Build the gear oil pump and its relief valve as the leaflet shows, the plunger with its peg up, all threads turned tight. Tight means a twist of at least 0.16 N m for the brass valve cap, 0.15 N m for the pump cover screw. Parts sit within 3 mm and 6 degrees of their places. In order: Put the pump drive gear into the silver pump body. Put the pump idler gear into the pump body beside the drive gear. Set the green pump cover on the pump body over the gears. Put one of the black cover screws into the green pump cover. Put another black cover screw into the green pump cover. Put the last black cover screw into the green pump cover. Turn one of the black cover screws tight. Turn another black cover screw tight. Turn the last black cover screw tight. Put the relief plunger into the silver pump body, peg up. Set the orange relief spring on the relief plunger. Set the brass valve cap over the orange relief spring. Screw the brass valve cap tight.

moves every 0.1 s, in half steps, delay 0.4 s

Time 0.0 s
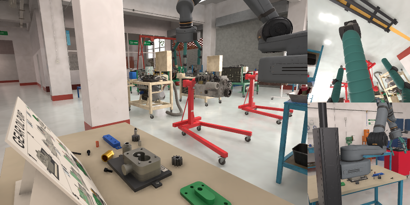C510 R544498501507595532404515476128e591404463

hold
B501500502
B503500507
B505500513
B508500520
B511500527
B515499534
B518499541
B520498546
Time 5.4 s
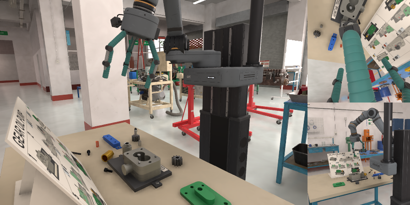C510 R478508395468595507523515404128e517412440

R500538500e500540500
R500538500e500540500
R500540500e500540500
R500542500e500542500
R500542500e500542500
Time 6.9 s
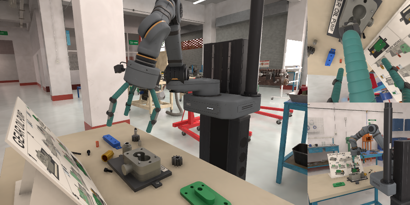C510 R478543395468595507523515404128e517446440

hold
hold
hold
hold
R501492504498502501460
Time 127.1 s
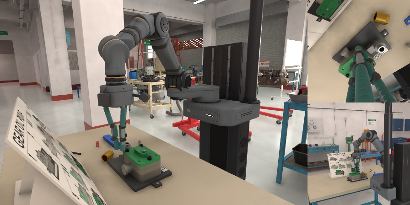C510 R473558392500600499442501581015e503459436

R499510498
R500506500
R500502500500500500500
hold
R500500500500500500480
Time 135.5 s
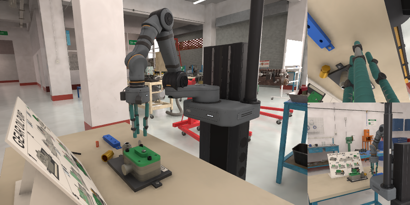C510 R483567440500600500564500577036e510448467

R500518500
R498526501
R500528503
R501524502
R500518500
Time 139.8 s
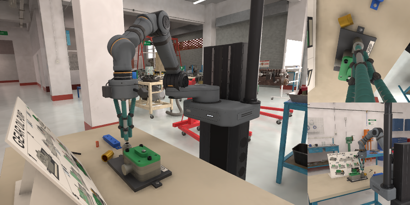C510 R474556408500600500491500600013e505454450

R500508500
R500508500
R501510502
R501510502
R500508500
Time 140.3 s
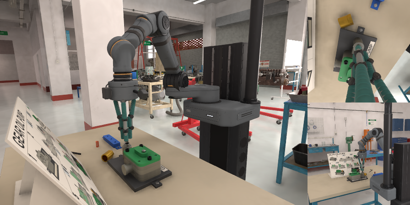C510 R474557407500600500492500600013e505455450

R500508500
R500508500
hold
hold
R500500500
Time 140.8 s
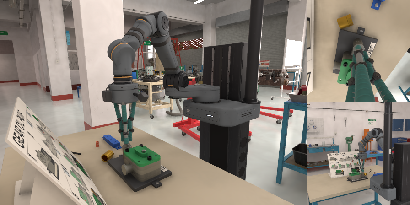C510 R474560408500600500492500600013e504455449

hold
R500500500500500500510
R500500500500500500509
hold
hold
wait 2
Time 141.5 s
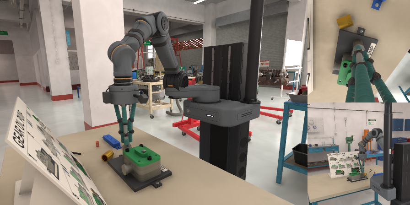C510 R474561408500600500492500600014e504456449

R497490502498502504514
R490482507496508508500
R474486519488518517500
R457498533481530524500
R439508549475544526500
R426514561472554526500
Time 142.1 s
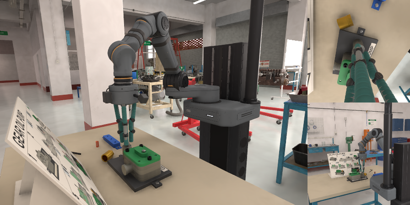C510 R474561408499600500492500600022e504455450

R419516571478562514500
R415518577484566499500
R415520577495566484500
R424520572503560470500
R442516556506548465500
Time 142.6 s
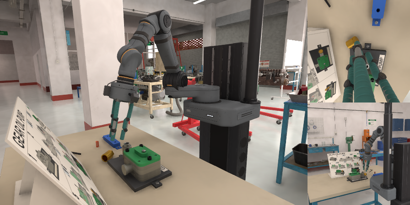C510 R463560416478597487518517597036e507451463

R459514541509536466500
R476514525509524476500
R488516514505512486500
R496510508504506495500
hold
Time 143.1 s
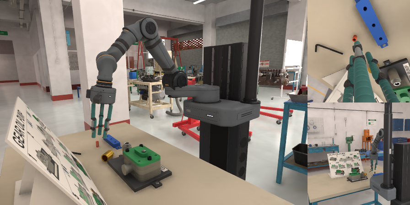C510 R440565437487599495573513567036e491458466

hold
hold
R499508498498498501493
R499518498
R500526500500500500500
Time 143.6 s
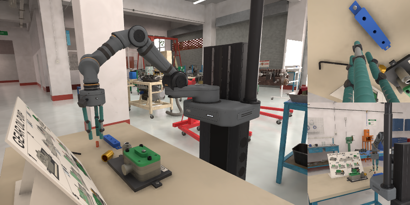C510 R436568441500600500582500557036e482465464

R500530500
R500526500
R500518500
R500510500
hold
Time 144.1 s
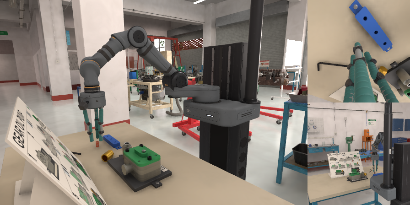C510 R436571441500600500582500557029e481466464

hold
R500498500500500500481
hold
R500500500
hold
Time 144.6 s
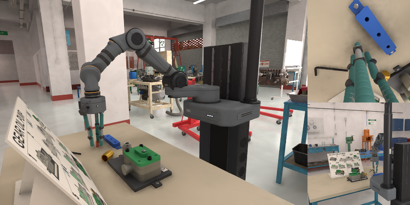C510 R436575441500600500582500557029e479468463

hold
R500500500500500500495
hold
hold
hold
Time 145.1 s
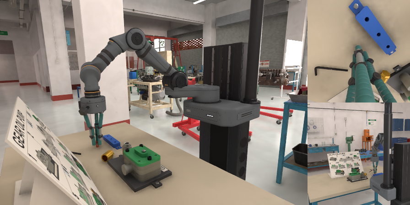C510 R436575441500600500582500557013e479468463

hold
R500488500
R503474498500500503500
R514460485495500514505
R528454471491500524500e568446521
R547456452487500535500
R563464437483500538500
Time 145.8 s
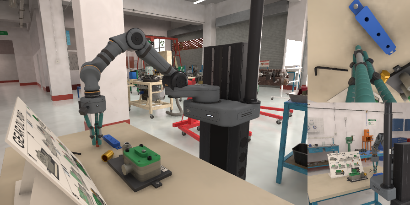C510 R436574441500600500582500557012e480467463

R579470425485500524500
R584470422491500504500
R582472426500500487500
R581476431508500474500
R573480440516500465500
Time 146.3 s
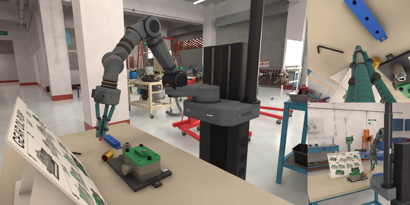C510 R444564433478597492579523556012e499453466

R559486453521500464500
R542496469517500472500
R526506481511502482500
R511506492
R503502498499500496500
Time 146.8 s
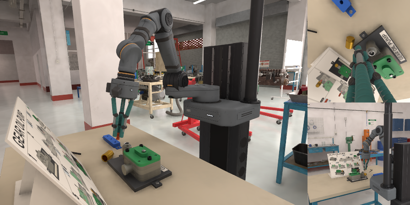C510 R468556412485599492581516557012e508450457

R501500502499500498500
hold
hold
hold
R500504500
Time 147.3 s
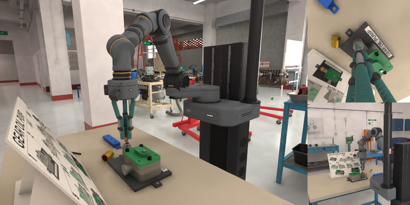C510 R474556407500600501582499558012e505454448

R498508501
R498510501500500503500
R499508498
R502508499
R500510500
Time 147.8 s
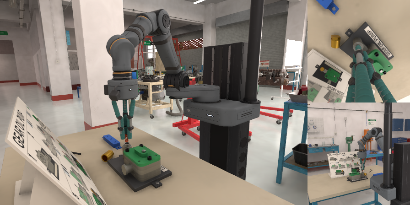C510 R474556408500600501582499557012e505454448

R500510500
R500508500
R500508500
R500508500
R500506500
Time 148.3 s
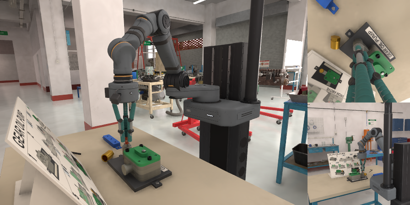C510 R474559408499600501582500557012e505454447

R500500500
hold
hold
hold
hold
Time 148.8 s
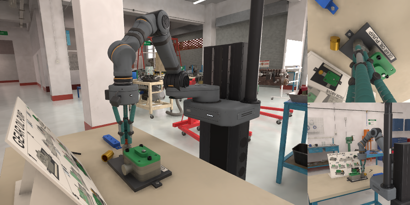C510 R474561408499600501582500557012e504455447

hold
R500500500500500500510
R500500500500500500508
hold
hold
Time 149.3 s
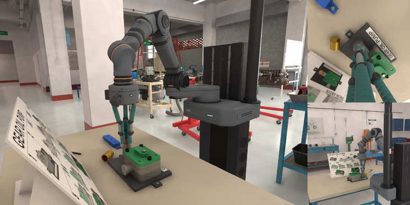C510 R474560408499600501582500557012e504455447

hold
hold
R500486500500500500540
R498472501500502500540
R494454502494510502540
R491446504488520504500
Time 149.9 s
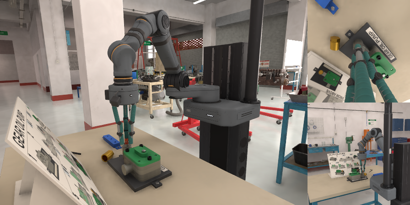C510 R474560408499600501582500557020e504455447

R484466512476536508500
R476494515467550510500
R473512518462558506500
R472516516460560500500
R470518517461560492500
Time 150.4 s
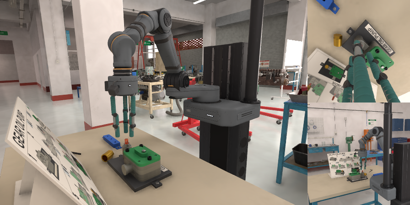C510 R473551408497600497586504551044e507451452

R470518520460558487500
R470518520462554483500e476518561
R473516520464552482500e478528564
R474514519460548480500
R475514516459548479500
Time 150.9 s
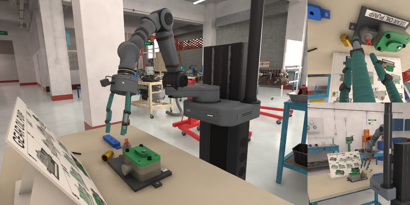C510 R466553412486594468599514497061e510448468

R476514515459544479500
R478512511463536481500
R483512508471526484500
R488516504480516490500
R494514502489508496500
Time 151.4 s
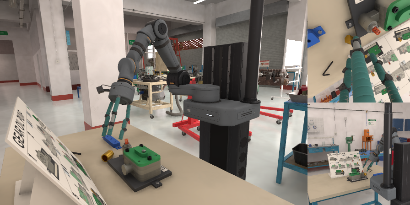C510 R458558418480582446585487449061e505456484

hold
hold
hold
R500500497500500500484
R501504492
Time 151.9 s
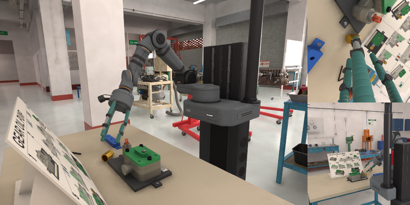C510 R455562420476571434569465437061e504465490

R501510482
R503522470
R503530465
R504536472
R501536484
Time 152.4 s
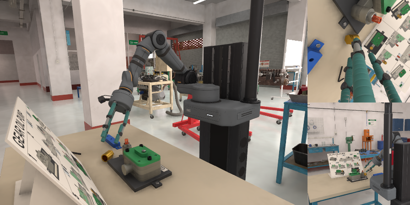C510 R455563419476571434569464437049e504465490

R501530494
R500520500
R500510500
hold
hold
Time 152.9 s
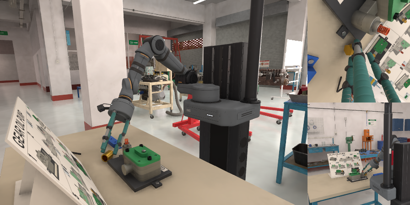C510 R455572412476571434569464437045e502472484

R500502500500500500485
hold
hold
hold
hold
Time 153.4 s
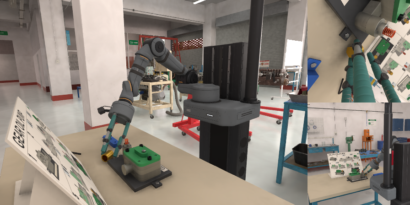C510 R455573412476571433569464437045e502474484

hold
R500500500500500500490
hold
hold
hold
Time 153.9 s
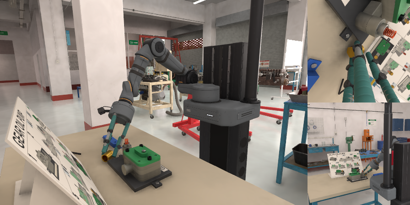C510 R456573412476571433569464437037e502474484

hold
R500486500
R500468500
R500444500500498503500
R502428499503492508500
R507430500508476521500
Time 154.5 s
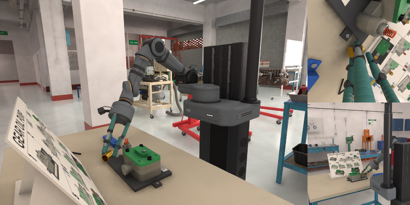C510 R456574412476571433569464437037e502474484

R512442499515458536500
R514464499515450544500
R514482499515448546500
R514494499515448546500
R516496501515448546500
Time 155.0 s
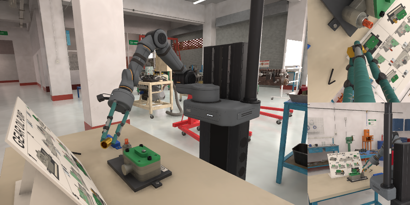C510 R456559412476571434577472442037e506463487

R516496501515448546500
R517496500515450546500e512500503
R516496498514450545500e507492502
R514496499514448545500e501494502
R513498500515448546500e504494502
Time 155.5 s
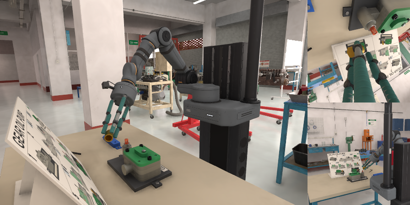C510 R460554412478570433597517485037e511462490

R516496501515448546500e507496502
R517496500513448548500e507496502
R514496499513448548500e503492500
R514496499513448548500e503492500
R514498499513448548500e503494500
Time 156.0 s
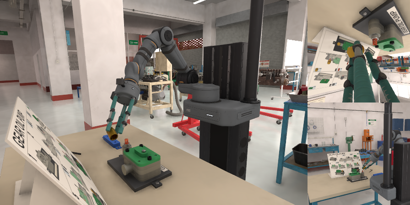C510 R464553412480570432576555534037e513461490

R516496501513450548500e506494501
R516496501513450548500e510494503
R517496500513448548500e506496501
R516496501512448546500e504498502
R514498499511448547500e504496502
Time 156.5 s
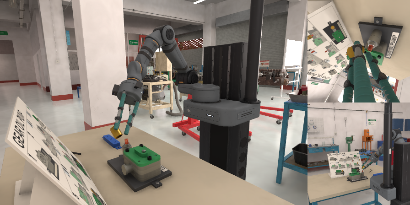C510 R468552412482570431520571567037e514459491

R514498499509450546500e500496500
R513498500509456541500e504496502
R510502500508464534500e503496500
R509506498505474524500
R504510499504484515500
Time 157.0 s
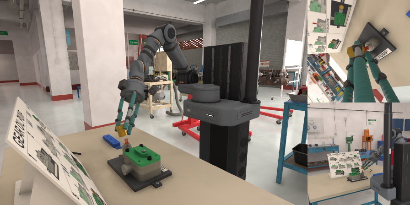C510 R473551412483570430456558569037e516458491

hold
hold
R500498500500500500500
R500500500
hold
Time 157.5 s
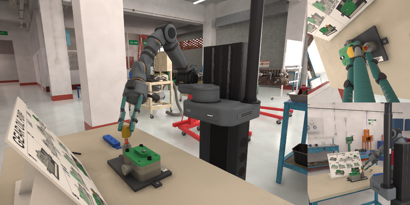C510 R475552412485570430424537553037e517458491

R501502502501500502500
R498506501
R498510501e491502494
R500510500e491498494
R500510500
R501510502
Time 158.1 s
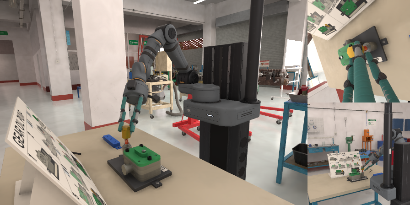C510 R475553412485570430423535553037e517458491

R500510500
R500510500
R500510500
R501510502e495500496
R501510502e491498494
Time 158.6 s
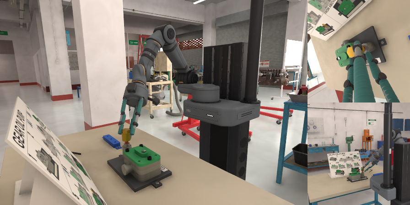C510 R475556412484570430423535553037e515459490

R498510501e495504496
R500510500
R500508500
hold
R500500500
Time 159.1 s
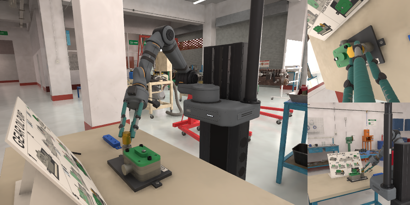C510 R475558412484570430423535553037e514460488

hold
hold
hold
hold
hold
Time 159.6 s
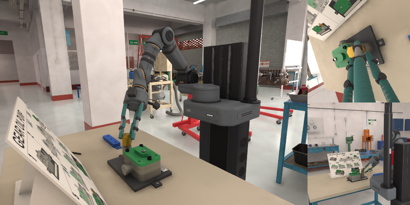C510 R475560412484570430423535553037e513461488

R500500500501500502510
hold
hold
hold
hold
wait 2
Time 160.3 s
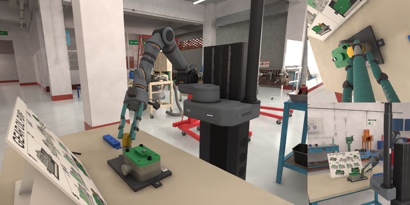C510 R475560412484570431422535553046e514461488

hold
R500488500
R500472500
R500450500
R499436498502498499500
R496436495510494503500
R494444489518490504500
R492448486522488506460
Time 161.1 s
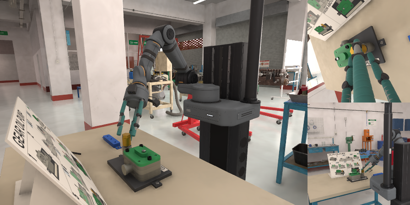C510 R475555412484570431423535553047e515459489

R491464484525484506460
R490484483530480507460e495484446
R487498482536478508460e491490429
R484510479542472509500e483500418
R483518478549466508500
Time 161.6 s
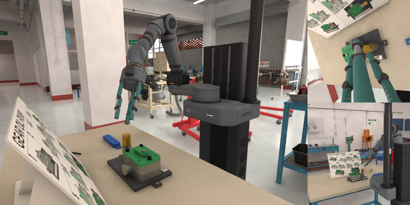C510 R474540410486576437418527551046e517447490

R478528477554460505500
R475540474554458502500
R479552476549462498500
R485562484536470498500
R491560492522482499500
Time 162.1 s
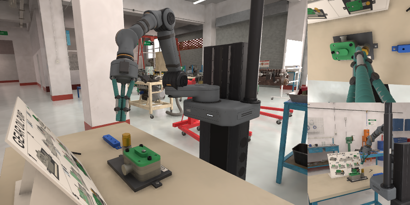C510 R470540405494594468405505530002e513446471

R496546498508492501500
R500528500
R503512500
hold
hold
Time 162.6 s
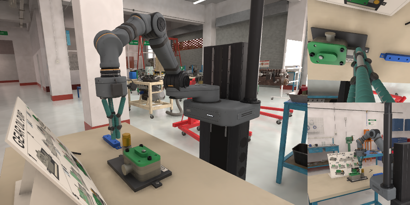C510 R466553400501600499400501505002e500458444

R500500500
R502502506
R503504518
R506504525
R506502528
R506500528
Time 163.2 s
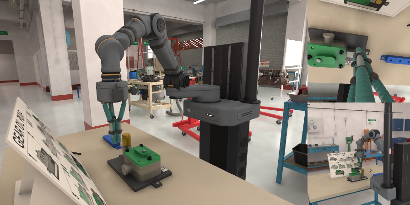C510 R466557400500600499400500504002e500459443

R505500534
R514502542
R529502541502500496500
R539500528
R540498513
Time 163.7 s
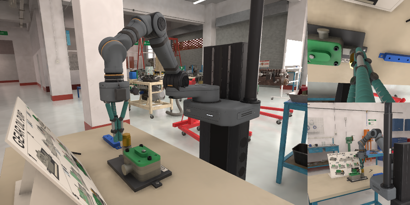C510 R467558405499600498400499504002e501456447

R538500504
R542500493
R543500477
R533500460
R515500451
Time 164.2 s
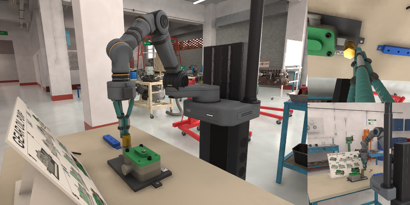C510 R471558414499600499400499504002e504453454

R500500450
R489500458
R482500466
R467498470
R454500479
